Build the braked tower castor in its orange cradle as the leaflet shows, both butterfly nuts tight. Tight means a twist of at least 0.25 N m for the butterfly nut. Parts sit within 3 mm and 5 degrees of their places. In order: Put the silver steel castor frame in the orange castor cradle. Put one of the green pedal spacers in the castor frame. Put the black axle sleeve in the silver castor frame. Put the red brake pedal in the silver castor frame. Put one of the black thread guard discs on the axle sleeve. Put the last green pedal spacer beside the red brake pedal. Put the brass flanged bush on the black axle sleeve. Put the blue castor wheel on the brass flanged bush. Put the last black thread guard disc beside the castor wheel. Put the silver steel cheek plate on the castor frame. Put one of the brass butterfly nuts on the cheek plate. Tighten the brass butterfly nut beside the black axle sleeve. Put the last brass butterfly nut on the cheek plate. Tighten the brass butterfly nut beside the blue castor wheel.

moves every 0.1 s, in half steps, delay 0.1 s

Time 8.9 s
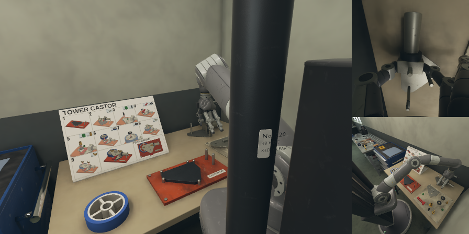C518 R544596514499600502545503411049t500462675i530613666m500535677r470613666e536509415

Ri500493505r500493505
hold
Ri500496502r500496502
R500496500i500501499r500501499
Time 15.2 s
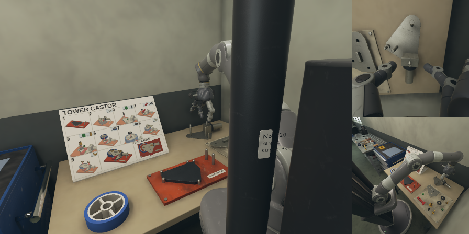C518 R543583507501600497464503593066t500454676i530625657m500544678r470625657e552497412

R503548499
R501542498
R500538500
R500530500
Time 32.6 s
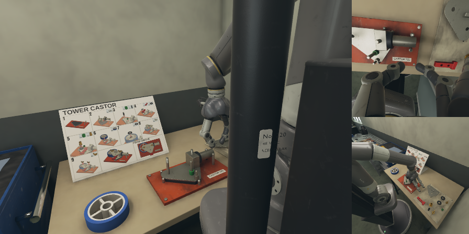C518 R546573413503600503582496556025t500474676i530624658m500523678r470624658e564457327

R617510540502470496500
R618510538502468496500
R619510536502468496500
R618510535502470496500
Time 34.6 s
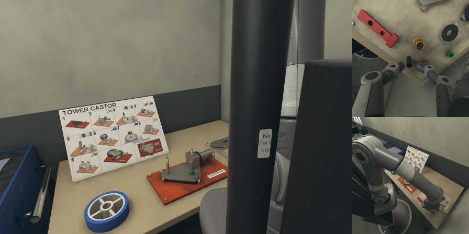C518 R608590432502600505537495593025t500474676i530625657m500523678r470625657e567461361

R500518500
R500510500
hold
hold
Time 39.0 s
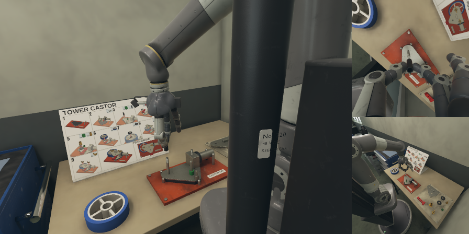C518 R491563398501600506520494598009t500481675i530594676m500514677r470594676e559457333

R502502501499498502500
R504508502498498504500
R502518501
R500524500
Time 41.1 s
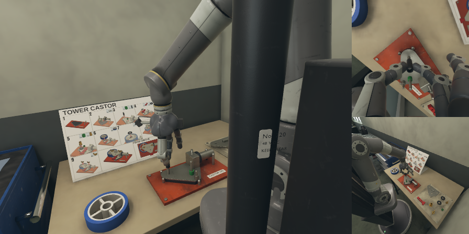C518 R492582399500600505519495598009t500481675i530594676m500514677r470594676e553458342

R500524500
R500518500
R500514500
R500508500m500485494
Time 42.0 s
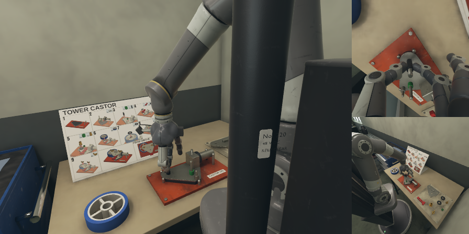C518 R492588399500600505519495598010t500481675i530594676m500514678r470594676e551458345

R500498500t500497500m500502500
R500496500t500497500m500504500
R500488500t500501500i500502499m500501500r500502499
R500468500t500493500i500512494m500509500r500512494
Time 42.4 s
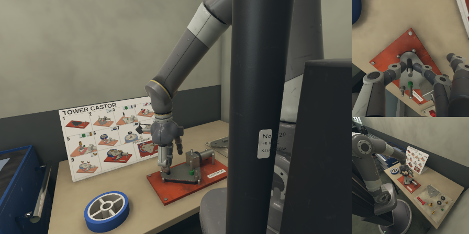C518 R492587399500600505519495598016t500478675i530594676m500517678r470594676e552458344

R504446502t500494500i500517491m500509500r500517491
R524430511500494500500i500521488r500521488
R547428523500486500500i500515490r500515490
R577460538499480497500i500512491r500512491
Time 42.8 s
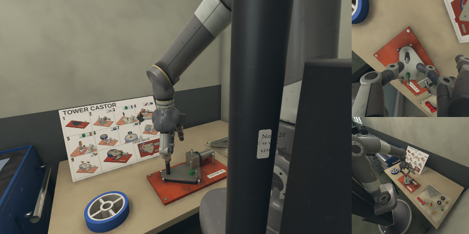C518 R497573401499600506514494599030t500472676i530615665m500526678r470615665e558457334

R601496553499476497500i500509493r500509493
R611516559498474499500
R613520555498476499500i500504497r500504497
R617520548501476498500
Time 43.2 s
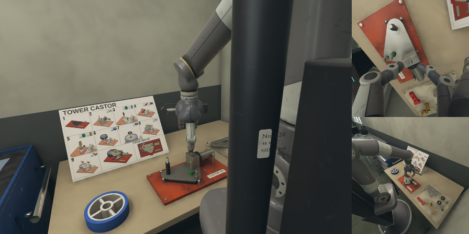C518 R520574413498600505496495600031t500472676i530624657m500526678r470624657e561457333

R617520544502476496500
R620518534502476496500
R622520526501474498500
R624520516501474498500
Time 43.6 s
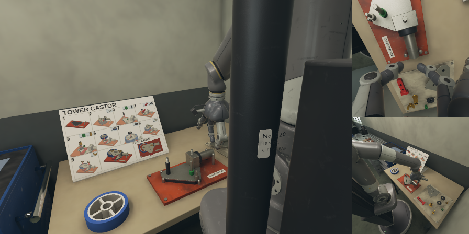C518 R547578421497600505476495597031t500472676i530625657m500526678r470625657e562457335

R623518508501476498500
R614516501499478497500
R601516499500480496500
R585518499502484496500
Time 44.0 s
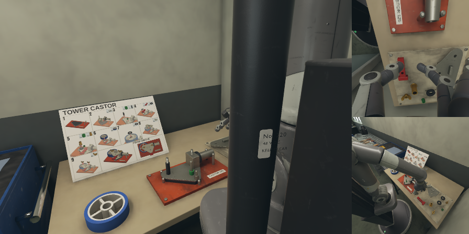C518 R572582422497600504460495591031t500472676i530625657m500526678r470625657e564457338

R565520497501486498500
R540526497499490497500
R516530500
R503520499
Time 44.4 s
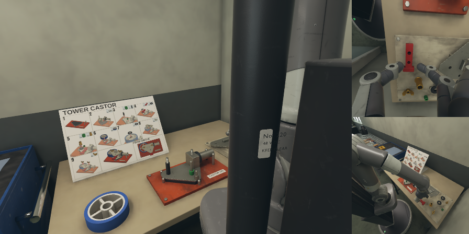C518 R582588421497600504453495588031t500472676i530625657m500526678r470625657e564458343

R500506500
hold
hold
hold
hold
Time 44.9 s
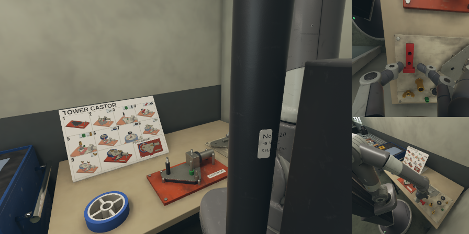C518 R582589421498600504453495588031t500472676i530625657m500526678r470625657e564458344

R500518500
R500534500
R500538500
R499532497
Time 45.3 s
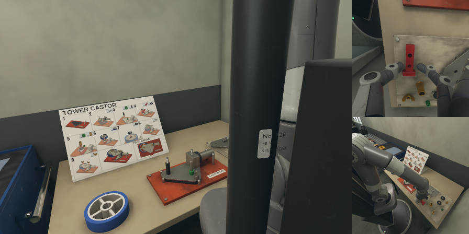C518 R582594422498600504453495588031t500472676i530625657m500526678r470625657e564458349

R499526497
R500518500
hold
R500506500t500499501
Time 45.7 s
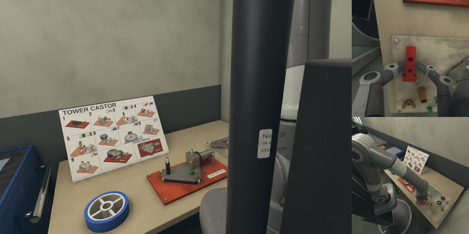C518 R582598421498600504453496588030t500472675i530625657m500526678r470625657e564459352

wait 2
Rt500506501m500492500
Rt500501500m500497499
Rt500508498i500496503m500486496r500496503
Rt500517494i500493506m500476490r500493506
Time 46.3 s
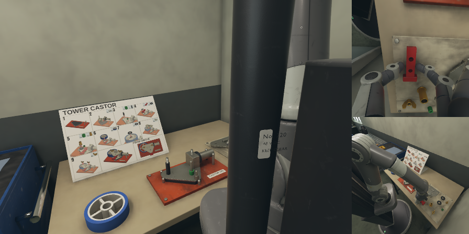C518 R582598421498600503453496588025t500474676i530625657m500522677r470625657e563459352

Rt500523491i500493506m500469485r500493506
Ri500492506m500473487r500492506
R499494502i500492506m500473487r500492506
R499476502i500492506r500492506
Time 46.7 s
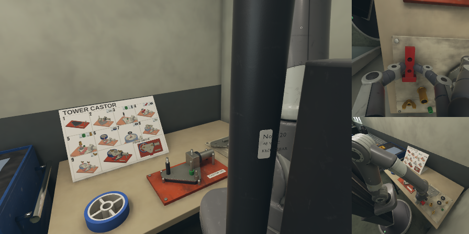C518 R582598421498600504453496588015t500478674i530616664m500517676r470616664e564459351

R496452498502506501500i500492505r500492505
R488432493502520501500i500492505r500492505
R464434487500536500500i500492505r500492505
R435452478500548500500i500492505r500492505
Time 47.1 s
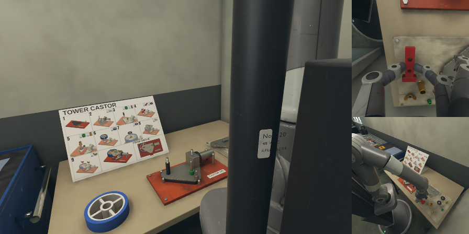C518 R579587420498600505463494593015t500478674i530606671m500517676r470606671e564457338

R416468470500554500500
R409478466499556502500
R406484467499558502500
R405484466497558501500
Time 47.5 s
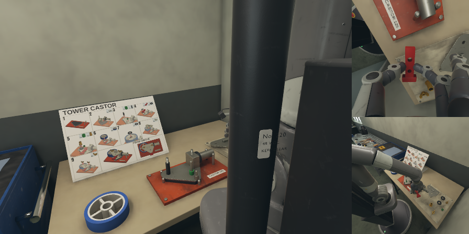C518 R561580414501600506504494600015t500478674i530599675m500517676r470599675e564457326

R401484464499558502500
R400484461499560502500
R400484458498562504500
R401484457500562504500e502502488
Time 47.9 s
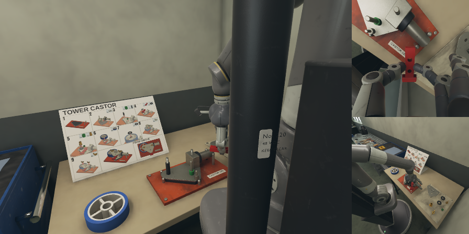C518 R539576405504600505548494588015t500478674i530599675m500517676r470599675e563458320

R410484453499558502500e505502491
R423486453499552502500
R436494458499544502500
R452504467498534504500
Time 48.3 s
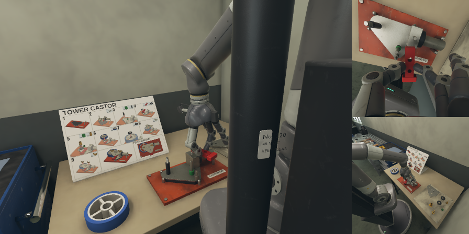C518 R521573395505600504580493560015t500478674i530599675m500517676r470599675e563458318

R474518481498522504500
R492524493499512502500
R498516499
hold
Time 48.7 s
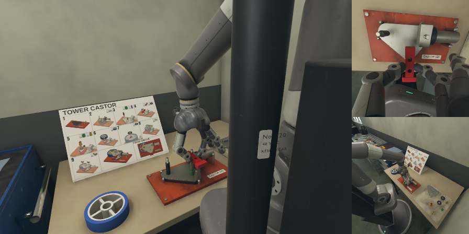C518 R516577391505600502588494547015t500478674i530599675m500517676r470599675e562458320

hold
hold
R503500504498502499500
R503502506
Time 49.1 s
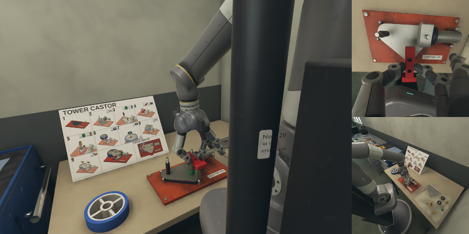C518 R516577391505600502588495547015t500478674i530599675m500517676r470599675e562458321

R503508504498502499500
R500514500
R500514500
R500510500
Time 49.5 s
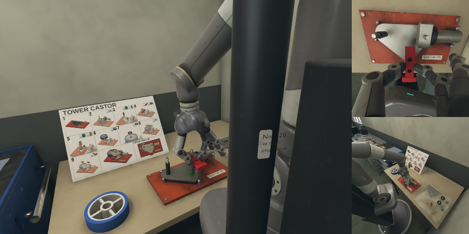C518 R516579392506600501588495546015t500478674i530599675m500517676r470599675e561458323

hold
R500502500
hold
hold
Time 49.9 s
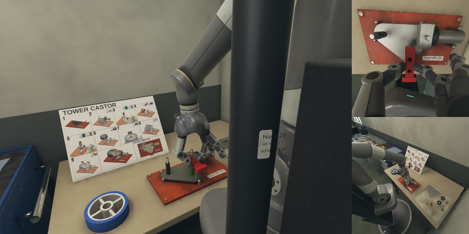C518 R516580392505600501588495546015t500478674i530599675m500517676r470599675e561458324

R500508500
R500516500
R500518500
R500516500
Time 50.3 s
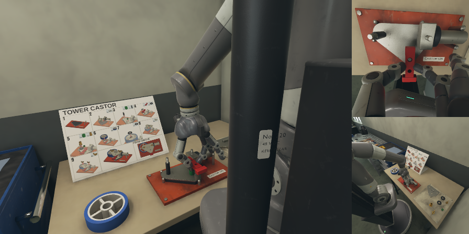C518 R516583392506600501588495546015t500478674i530599675m500517676r470599675e560458326

R500512500
R502512501
R502514501
R500516500
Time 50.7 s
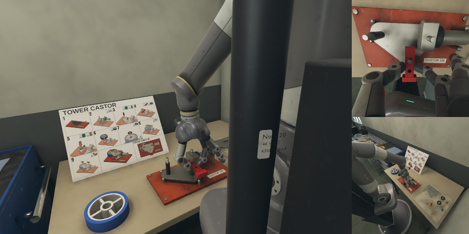C518 R516586392505600501588495546015t500478674i530599675m500517676r470599675e559457328

R500514500
R500510500
R500506500
R500504500
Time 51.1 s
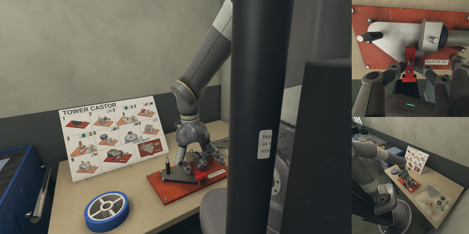C518 R516589392506600501588495546015t500478674i530599675m500517676r470599675e559457330

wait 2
Rt500510497m500485495
R500500500t500499500m500499500
R500498500t500498500m500501500
R500498500t500497500m500502500
R500496500
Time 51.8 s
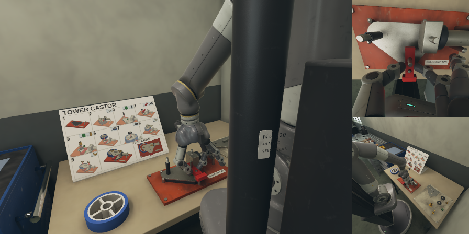C518 R516589392505600501588495546020t500476675i530599675m500519676r470599675e559457330

R500488500t500501500m500499500
R502466501500498500500t500492500i500508495m500510500r500508495
R504446505500492500500t500487501i500514491m500516501r500514491
R522442526499470502500t500487501i500519487m500516501r500519487
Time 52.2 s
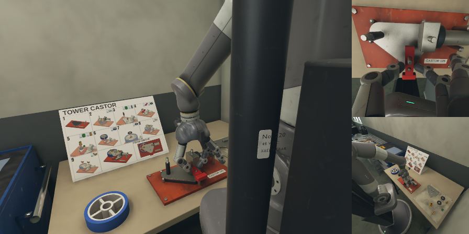C518 R516583392505600501588495548027t500472675i530602673m500523676r470602673e561458324

R543452551499448502500t500491501i500515489m500511501r500515489
R561476572498438499500i500512490r500512490
R569498581498436499500i500508494r500508494
R571508587498434499500t500498500i500505496r500505496
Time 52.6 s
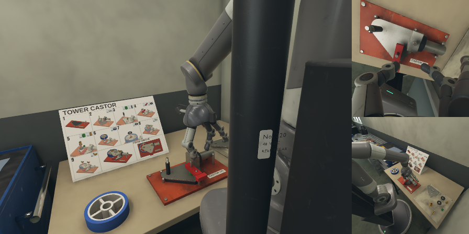C518 R526575404503600502563496578051t500462676i530620660m500537678r470620660e562457327

R574510586500434500500
R574510586500436500500
R574510586500436500500
R574510586500434500500r500501499
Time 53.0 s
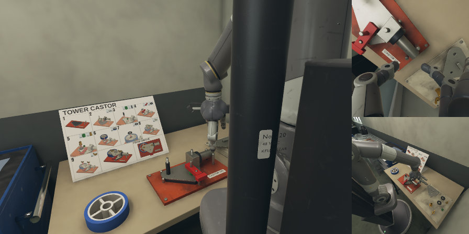C518 R542577423501600502517498598053t500460676i530624657m500537678r470624657e560458341

R574510586501434498500
R572510585501436498500
R573510588500436500500
R574510589500432500500
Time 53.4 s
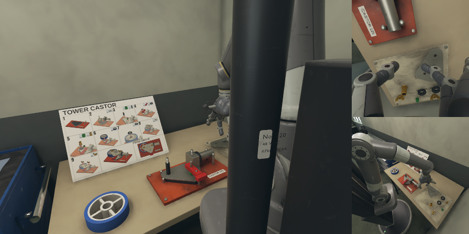C518 R558579442500600501468499595053t500460676i530624657m500537678r470625657e561461359

R576510590501430498500
R577510593503430499500
R576510590501432498500
R572510585501436498500
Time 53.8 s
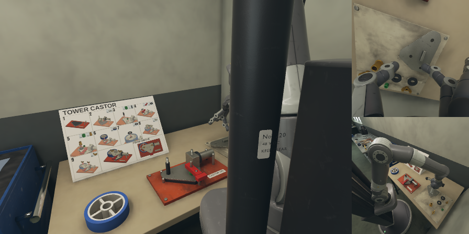C518 R575582463499600500424499565053t500460676i530624657m500537678r470625657e566468378

R563510576501442498500
R554512564501452498500
R539518545501464498500
R519528524503476499500
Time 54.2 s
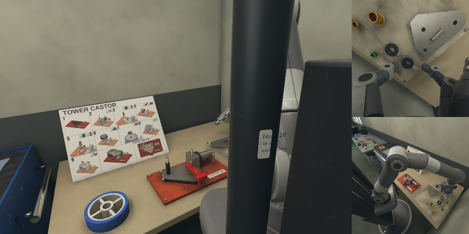C518 R589584478500600499404500529053t500460676i530624657m500537678r470625657e573477390

R507526508503488499500e499510513
R502514501
hold
hold
